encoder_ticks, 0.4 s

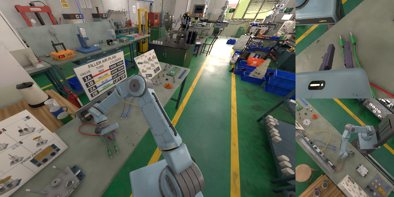R joints -8 54 46 98 -34 100 14, 340 292 73, -78 -17 -61, -20 98 -1, 26. Torso joints 497. Camera 20 159 642, 71 -23 -66, -31 -95 0
1960,2659,2574,3167,1658,3188,2206,26,497

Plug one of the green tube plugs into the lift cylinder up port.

1953,2676,2563,3171,1660,3164,2213,26,497
